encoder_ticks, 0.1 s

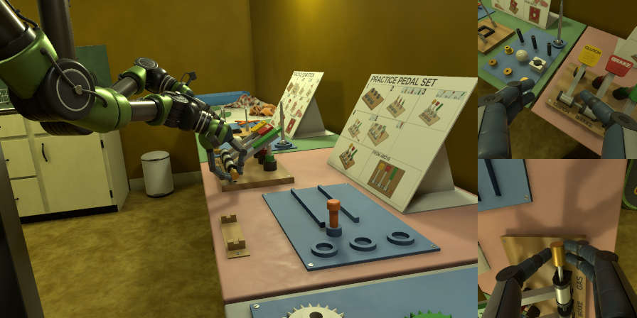R joints -68 28 56 -60 -61 -100, 428 302 41, 35 4 -94, -93 -14 -35, 15, tips 0 -15 144, 12 17 146, -12 17 146. L joints 73 -11 120 60 -96 48, 342 548 169, 60 43 -67, 58 -81 0, 69, tips 0 44 146, 12 -42 146, -12 -43 147. Torso joints 643. Base. Camera 492 -644 325, -5 97 -25, 100 3 -8
1274,2361,2680,1365,1358,909,15,0,-15,144,12,17,146,-12,17,146,2884,1917,3418,2725,951,2598,69,0,44,146,12,-42,146,-12,-43,147,643,0,0,2048

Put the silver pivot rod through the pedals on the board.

1259,2415,2593,1348,1365,953,0,0,6,133,12,-3,138,-12,-5,136,2884,1917,3419,2726,951,2597,70,0,43,146,12,-43,147,-12,-43,147,643,0,0,2048
